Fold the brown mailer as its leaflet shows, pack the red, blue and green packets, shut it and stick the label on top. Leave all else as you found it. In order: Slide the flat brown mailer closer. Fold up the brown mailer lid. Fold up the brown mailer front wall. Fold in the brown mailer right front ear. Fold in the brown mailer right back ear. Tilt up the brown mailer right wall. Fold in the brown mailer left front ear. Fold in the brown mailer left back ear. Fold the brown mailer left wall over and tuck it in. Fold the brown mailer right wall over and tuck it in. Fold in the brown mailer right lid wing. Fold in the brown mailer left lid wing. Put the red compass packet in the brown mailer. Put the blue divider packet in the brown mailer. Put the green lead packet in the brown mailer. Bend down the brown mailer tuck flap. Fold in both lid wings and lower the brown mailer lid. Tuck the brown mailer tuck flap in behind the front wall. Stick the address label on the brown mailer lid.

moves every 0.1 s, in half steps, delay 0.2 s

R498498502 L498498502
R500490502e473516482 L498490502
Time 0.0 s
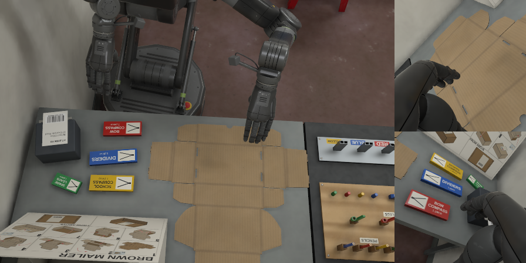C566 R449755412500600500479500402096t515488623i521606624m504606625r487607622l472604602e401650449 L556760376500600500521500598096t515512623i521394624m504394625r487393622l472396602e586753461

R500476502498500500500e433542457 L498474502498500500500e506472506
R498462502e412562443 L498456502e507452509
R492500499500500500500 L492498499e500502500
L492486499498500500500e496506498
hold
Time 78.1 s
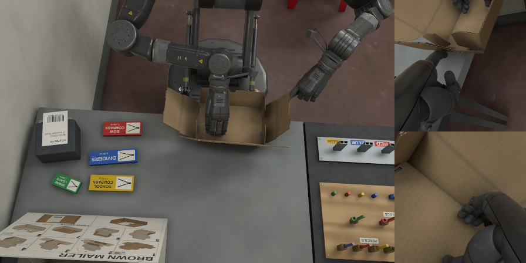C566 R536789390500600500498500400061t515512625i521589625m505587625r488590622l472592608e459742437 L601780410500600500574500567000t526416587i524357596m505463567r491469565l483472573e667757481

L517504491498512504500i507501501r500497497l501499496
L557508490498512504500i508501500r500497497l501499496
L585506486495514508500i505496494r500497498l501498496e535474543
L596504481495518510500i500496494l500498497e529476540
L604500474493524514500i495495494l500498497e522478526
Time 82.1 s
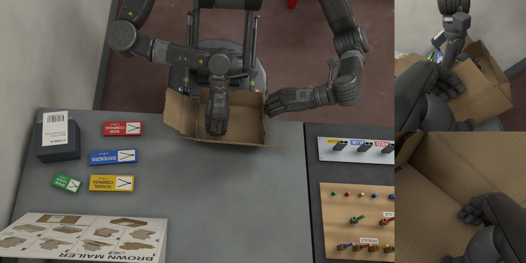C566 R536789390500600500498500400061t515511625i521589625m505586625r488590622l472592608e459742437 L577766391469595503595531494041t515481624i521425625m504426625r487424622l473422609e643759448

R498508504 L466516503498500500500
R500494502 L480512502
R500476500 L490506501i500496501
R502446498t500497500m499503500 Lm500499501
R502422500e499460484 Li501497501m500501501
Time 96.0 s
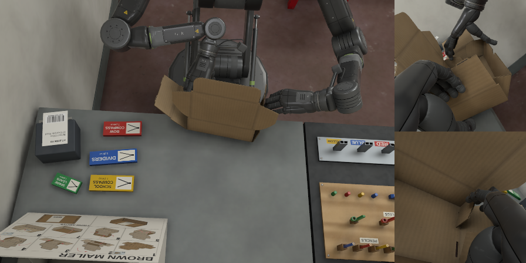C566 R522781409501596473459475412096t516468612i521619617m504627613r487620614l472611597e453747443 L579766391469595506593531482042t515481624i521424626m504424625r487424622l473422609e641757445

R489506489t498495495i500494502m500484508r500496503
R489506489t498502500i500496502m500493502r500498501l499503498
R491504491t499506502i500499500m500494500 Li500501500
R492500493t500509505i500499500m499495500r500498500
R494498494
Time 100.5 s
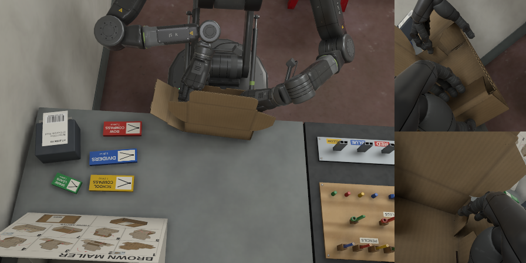C566 R517779405500596472459475412096t516484619i521594628m504614621r488603622l472601604e449744444 L558780397493600501599507487043t515482624i521425625m504423625r487424622l473422609e632761443

Lm500504499
hold
R500504502504500498500 L500500500500500498500
R502508502506498496500 L500502500498500494500
R502510502 L498506500497500486500i501500500
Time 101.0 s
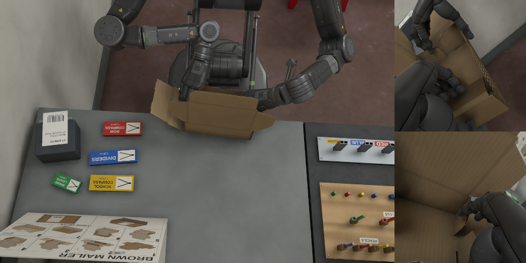C566 R518779405500596472459475412096t516486620i521594628m504614621r488602622l472602604e449744444 L558780397493600501599507487042t515482624i521425626m504425625r487424622l473422609e632761443

Rt500501501i500501500 L496510500498500478500
Rt500502501m500493502 L496510500498500480500i500499500
Rt500503501 L498506500499500488500
L498502502m499500500
Ri500499500
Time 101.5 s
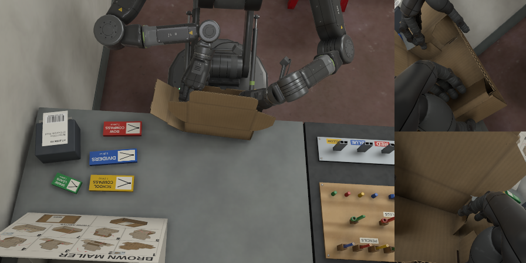C566 R518779405501596473460476412096t515486621i521595627m505615620r488602622l472602604e449744444 L558782397505600499599495486041t515482624i522425626m504426625r487424622l473422609e630759440

Rt500502500 Lm500499501
Rt500503501i500499500
Rt500504501i500499500 L500500500i500503500r500501500
Rt500504501i500498500m499492502 L502502500502502498500i500507500r500505500l500504500
Rt500505502m499492503 L502504500504508498500
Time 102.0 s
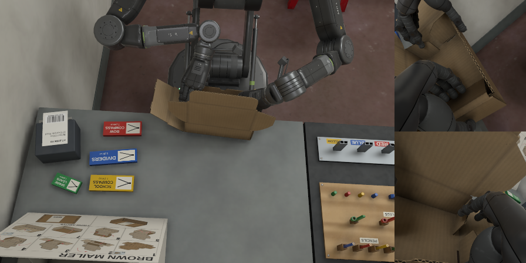C566 R518779405501596473460476412096t515490621i521594627m505615620r488602622l472602604e449744444 L558782397507600499599493486042t515482624i521425626m504425625r487424622l473422609e629759440

Rt500505502i500498501 L502508500504512496500t501492499i500505499m500502499r500506500l500507500
Rt500506502i500498501m500491503 L504512500506514496500m500502499
Rt500507501i500497501 L506516502504512496500t500492499i500504499m500503500r500504500l500505500
Rt500507501 L508518501502506496500t500493499i500504499m500503500
Rt501508501i500497500m499490503 L506514500t500493499i500505499m500503500r500502500l500502500
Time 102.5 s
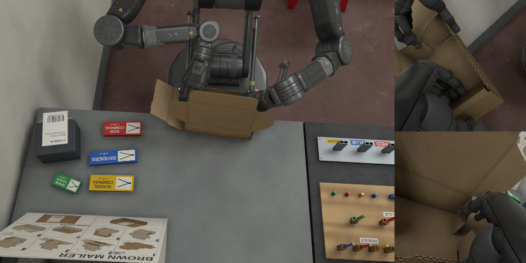C566 R518779405501596473460476412095t515493623i521592628m504615620r488602622l472602604e449744444 L558783397509600501598492481037t515479624i521429626m504426625r487430622l473427609e628758439

Rt501513503i500490499m499480506r500497500l500498501 L504508498500500498500t500492499i500505499m500503499r500502500l500502500
Rt500520503i500488497m499479505r500492500l500494503 L504504498t500492498i500505499m500503499r500502500l500502500
Rt500513503i500495497m499480505r500490500l500492504 Lt500492498i500505499m500503499r500502500l500502500
Rt500508502i500502498r500491500l500492503 L502500500t500491498i500505499m500503500r500502500l500502500
Rt500503501i500507499m500483503l500495502 Li500506499m500503500
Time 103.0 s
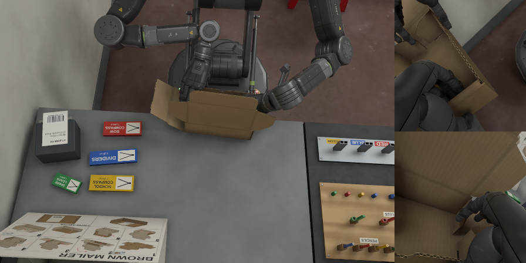C566 R518779405501596472460475412086t515496624i521580627m505614622r488599622l472599605e449744444 L560787397511599503597490476024t515472623i521434624m504431624r488434622l472432610e628758439

Rt500500501i500507500m500484503 L500498500t501491498i500506499m500503500r500502500l500502500
Rt500498500i500506500m500486503 L500498500t501490498i500507499m500503500l500502500
R498512502t500498499i500504500 L500498500t501488497i499507499m500503500r500502500l500502500
Rt501498499i500503500m499487503 L500500500t501487496i499508498m500503499r500502500l500502500
L500500500t501485495i499508497m500504499r500503500l500503500
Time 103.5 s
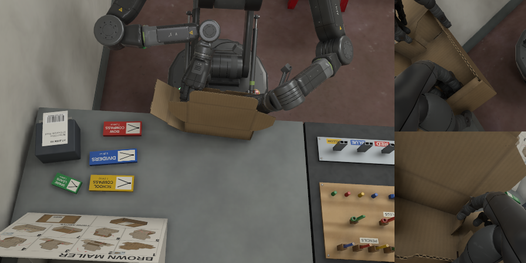C566 R518778405501596472460475412091t514492624i521586626m505612622r488590622l472592608e449744444 L561787397511599503597490476017t515468623i521438624m504435624r488437622l472435610e628758439

Rr500499500l500499500 L500498500t501485495i500509497r500503500
L500498500t501485495i500510497m500503500
L500498500t502484495i500510497m500502500l500502500
Rt501500500r500499500 L498498500t502484495i499510497m500503500r500501500
Lt502483494i499511496m500503499r500502500l500502500
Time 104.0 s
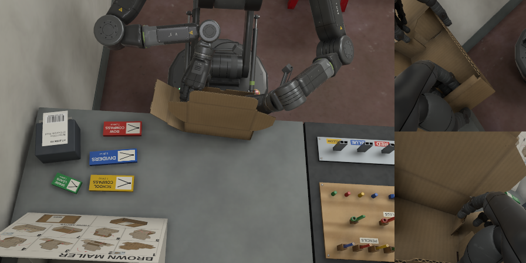C566 R518778405501596472460475412095t514490623i521589626m505612622r488590622l472590608e449744444 L562787396511599503597490476008t515464622i521441624m504440623r488441622l472438610e629758439

Lt502482493i499513496m500503499r500503500l500502500
Lt502480492i500514495m500504499l500502500
Lt502479491i500515494r500502500
Lt502477490i499516494m501505498r500502500l500502500
Lt503475490m501506498
Lt503474488i499517493
Lt503473487i500518492m500506497r501505498l501501500
hold
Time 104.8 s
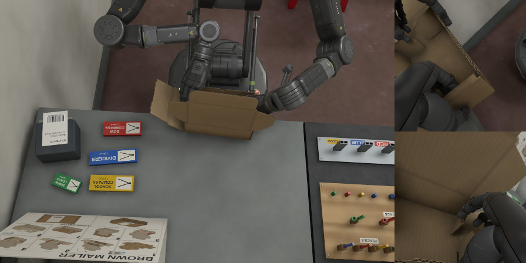C566 R518778405501596472460475412096t515489623i521589626m505611622r488589622l472590608e449744444 L562787396511599503597490476004t515462623i520443625m505443624r487445622l472443610e629758439

Lt503471486m500507497r501505498
Rt500498500i500504500m499489503r500503500l500503499
R500510504t500495498i500514498m499495501r500514499l500511496 Lt503469484i498519491m500507496
R500502506t500493497i500521496m499501500r500520497l500518491
R499494508t500493496i500519495m499502499r500518496l500514492
R501474510t500495497r500513497
R503452510l500505497
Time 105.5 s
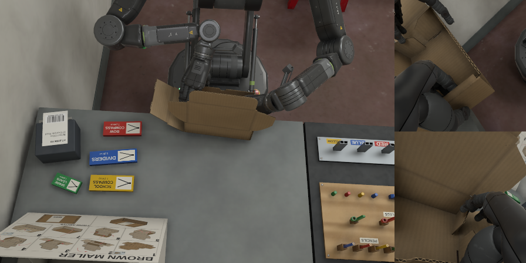C566 R518778405501596473460476412096t515484621i521606623m504613622r488605620l472604602e449744444 L562787396511599503597490476004t515462623i517443624m504444623r488446622l473444610e629758439

R524446506504492502500 L502500494
R550452500506482506500e539472463 L507500485500498500500i503520491m501508496
R575464496507472511500e558470454 L512500469500496500500
R591472495507468513500e568474455 L517500457498494500500
R598484499505468510500e577482460 L520500453498494500500i497518492r500505498
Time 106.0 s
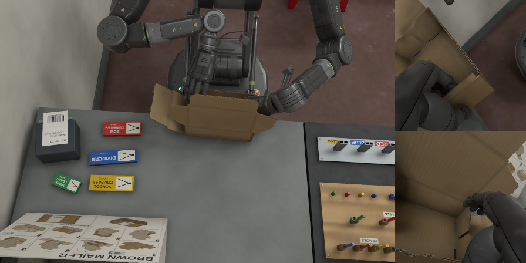C566 R525768406501597477468479408096t515481619i521613620m504614621r488614618l472611598e453740439 L562787394511599503597490477004t516462623i521443625m504444623r488446622l473444610e629758439

R606492504503472508500e585488466 L522500452500492498500
R608502508500478504500e587478468 L517500455500494500500
R611510512496480502500e592476473 L517500455498494500500
R607516514494484500500e590490483 L513500467
R601516512494486500500e585504492 L508500479500496498500
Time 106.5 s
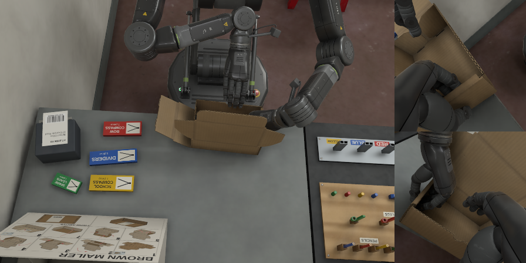C566 R552766407498598480493480402096t515481619i521613620m504614621r488614618l472611598e474734429 L567787382510599503598491482004t517462623i523443625m504444623r488446622l473444610e626753435

R576518500496488498500e560506499 L503500490
R541524487
R513520483498498498500 Lt500469484r501506497
R503510490
hold
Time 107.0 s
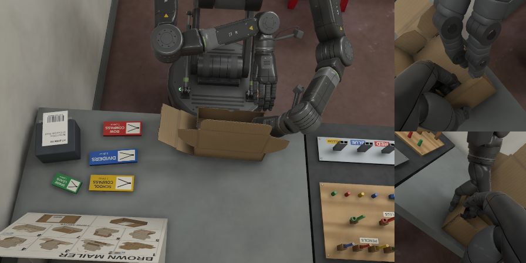C566 R571771407500597477503477403096t515480619i521613620m504614621r488614618l472611598e492734427 L569787377510599504598490484004t517462623i523443625m504444623r488446622l473444610e625751432

hold
R499498492t500501501i500498501m500499501r500498501l500499501
R501500482500504500500t500506504i500493504m500493504r500492504l500494504 Lt499475489i497513495m501507497r500505498
R502500474500506500500t500511505i500488505m500488504r500487504l500491506 Lt498480492i497510496m501505498
R504500474500506500500t500513505i500487504m500487503r500487503l500490506 Lt497483494i497509497r500504498
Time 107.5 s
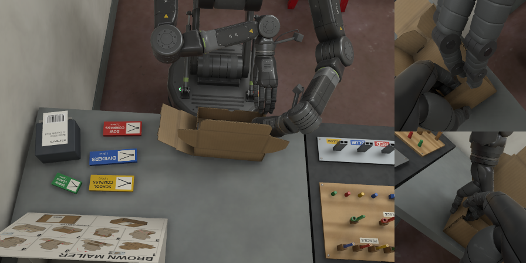C566 R572772404501597477503477403096t515481619i521612621m504613622r488613618l472611598e492735427 L569787377511599504598490484004t517462623i523444625m504444623r488446622l473444610e625751433

R502500480t500513503i500489502m500489501r500493501l500492505 Lt497486495m500504498
Rt500508501m500495500r500496500l500494503 L500502502t497487495i499508497r501504498
R498500500t500503500i500499500m500501500r500496500 Lt498488496m500503498
R498504502t500500501i500497500m500496500 L500504502t498489496i500507497
R498512502t500500499i500499500m500497500r500499500l500502499 Lt498490497i500506498m500503499r501503499
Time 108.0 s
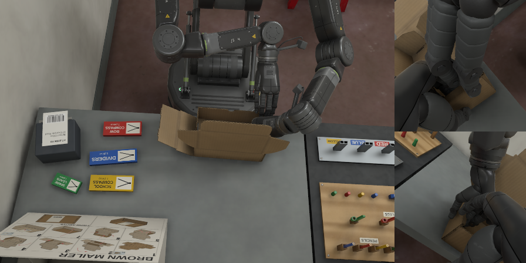C566 R573773400500597477500477403084t515498625i521596626m504598625r488599622l472598606e494735427 L569787377511599504598490484005t515463623i521443625m504444623r487446621l473444610e625751433

R498518502t500504500m500499500r500499500l500500501 L500504502t497490497
R498520502t500510500i500498500m500500501
R498526502t500515501i500494501m500497501 L500506502
R498530500t500497499i500501499m500498501 Lt498490497i500506498
R498532500t500493499i500503499e498508504
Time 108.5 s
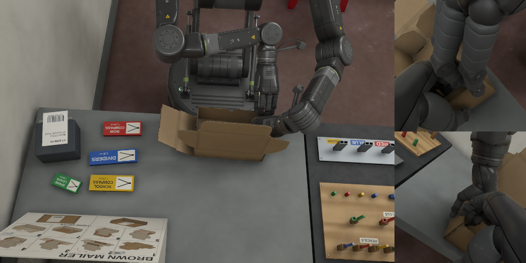C566 R573775400500597475500475403077t515503625i521593626m503597624r488596622l472596607e494736428 L569787377511599503598490484005t515464624i521443625m504444623r488445622l473444610e625751433

R496530500m501497503e498506502
R496528498m502495503
Rm502494504
hold
Rm503493504
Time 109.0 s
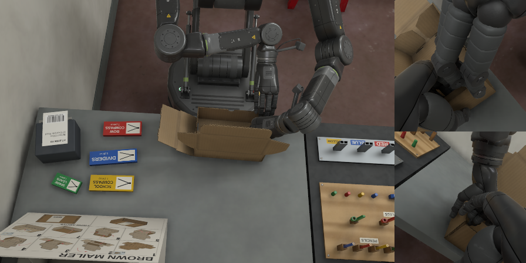C566 R573776400500596472499472404083t515499624i521595625m503599622r488596622l472595607e494736428 L569787377511599503598490484005t514464624i521443625m504444623r488446622l473444610e625751433

Rm503492505
hold
Rm502492505 Lt500490497i499505499
Rt500501500i500497500l500499501 Lt500491497i499504498
R498524500t500507500i500492500m501490501r500494500l500494502 Lt500496499i500502499m500501499r500501499
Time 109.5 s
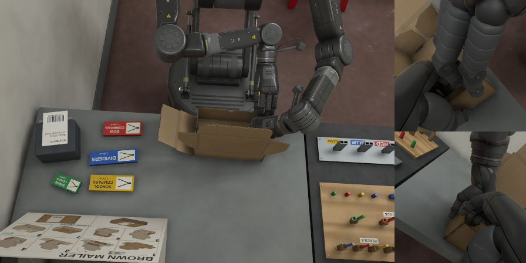C566 R573776400500596471499471404082t515499624i521595625m504597624r488596622l472595607e494736428 L569787377511599503598490484006t514464624i521443625m504444623r488446622l473444610e625751433

R498518498t500512500i500487500m500487501r500489500l500489502 L500500502t500501500i501500500m500499500r500499500
R498508498t500512500i500487500r500489500l500489501 L500498502i501499500l500499500
R498494500t500511500i500488500m501486501r500489500l500492500 L500492502t500502500i500498500m500498500r500498500l500498500
R494476504t500509500i500495500m501487501r500489500l500495500 L500472502t500502500i500498500m500498500r500497500l500497500
R486458505508496499500t500503500i500496500m501488500r500495500l500496500 L498446502t500504500i500496500m500496500r500496500l500495500
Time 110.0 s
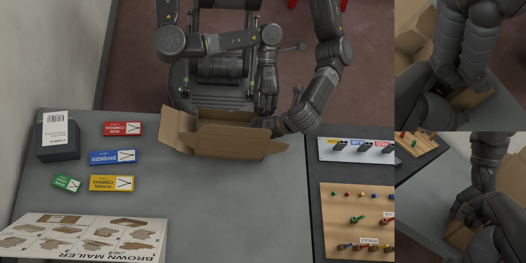C566 R573775399499596473499473404062t515510624i521581625m503594625r488585622l472583609e494736427 L569787377511599504598490484008t514465624i521442625m504443623r488444622l473444610e625751433

R461454507510486501500t500502500m500493500r500496500e446470494 L498426502t500509500i500490500m500490501r500491500l500488500
R433466509512474503500t500502500m500495500e408472499 L498420504t501514500i500485500m500484501r500487500l500483500
R413478511514468501500m500495500e379478509 L494430504500494500500t501518500i500482500m500481501r500484500l499484501
R405486513516464501500t500504500i500497500m500499500e368482522 L492448501500486500500t501519500i500482500m500480501r500480500l499479499
R405488511514464503500t500499500i501500500m500499500e369480534 L490470501498476500500t500516500i500485500m500485501r500485501l501485499
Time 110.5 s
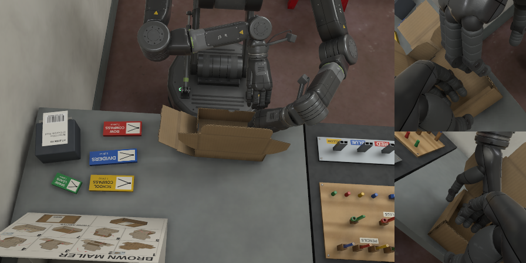C566 R563767400501598481513481403045t515517624i521576625m504578625r488577622l472578609e484730426 L569772377511599503598490484033t515477624i521429625m504429624r488432622l473428610e625746430

R405486511514462503500t499500500m500499500e372476546 L488486501496466502500r500486500
R409486505512462503500t500499500i500501500 L486498503498462502500m500496500
R412486497508462503500 L484502501498460502500l500498499
R416486492504462500500 L484500499498460502500
R421484486502460500500 L486502501498460502500
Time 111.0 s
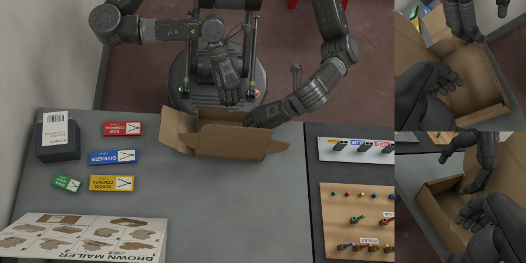C566 R539764402503600493545493411043t515518624i521575625m504576625r488576622l472578609e450725436 L566767377509600504599491511070t515495624i521411625m504411625r488411622l473410609e627746431

R423482484500460500500 L486500501496460502500
R423482484500460500500 L486500501496460502500
R423482484500460500500 L486500501498462502500
R423482484500460500500 L486500501498462500500
R423484484500460500500 L484500503498460500500
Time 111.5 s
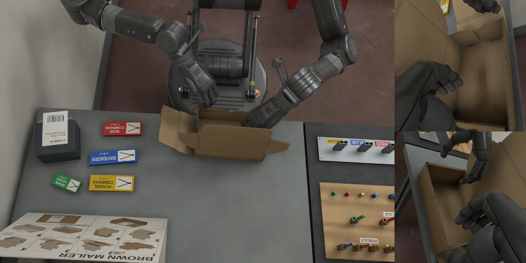C566 R518760399505600496573494432043t515518624i521575625m504576625r488576622l472578609e430719452 L562767377506600504588493546070t515496624i521411625m504411625r488410622l473409608e629751434

R423484484500460500500 L484500503496460502500
R421496486496464494500e480502531 L486500501496462502500
R417510486493468485500 L488500501498460502500
R409528483492474477500 L486500501498460502500
R405538483492476471500 L486500501498462502500
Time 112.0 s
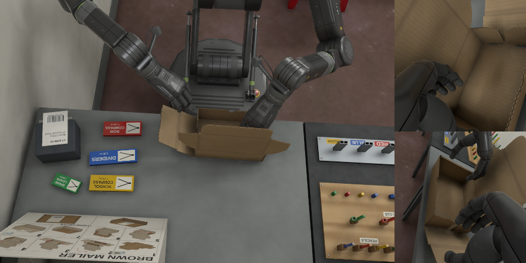C566 R497757394509599496591490460043t515518624i521575625m504576625r488576622l472578609e422718462 L558768377503600504567495574070t515496624i521411625m504411625r488410622l473409608e627754435

R403544483490478467500 L486500501498462500500
R409542481488480467500 L486500501496460500500
R421538484490482473500 L488500501496460500500
R439530487494484479500 L488502503498462502500
R465516491497490488500 L490516499498468502500
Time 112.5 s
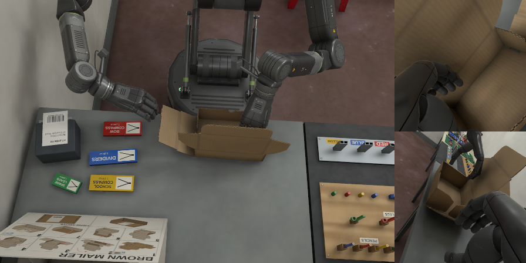C566 R473767388537593493590462480043t515518624i521575625m504576625r488576622l472578609e420728469 L553768376501600502536498593070t515496624i521411625m504411625r488410622l473409608e621757435

R488504497 L492540495498478500500
R500498500 L498562494500488500500
L500578494
R502498502 L502576496
Re498492500 L502564500
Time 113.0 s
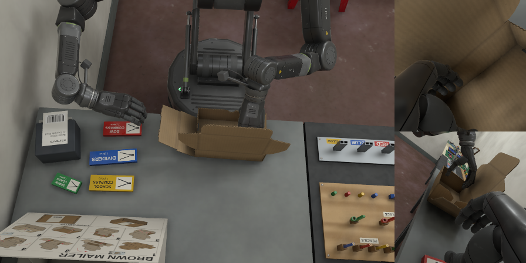C566 R467771387545589494588455486043t515518624i521575625m504576625r488576622l472578609e423732466 L551776375500600501516499599070t515496624i521411625m504411625r488410622l473409608e616761437

L502542502498500500500
L502530502
L502522504
L502522504
hold
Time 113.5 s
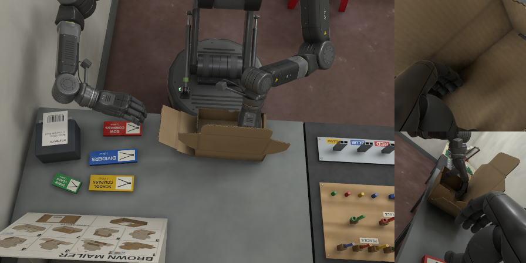C566 R467770387544589493588455486043t515518624i521575625m504576625r488576622l472578609e422731466 L551789374500600499515501599070t515496624i521411625m504412625r488410622l473409608e617766442

Li500499500m500498501
hold
Lt501499501
Lm501497502
hold
R502498498 Li500498501
R504496496 Li500499500
Li500501500m501496501
R504498498 Li500499500m500497501
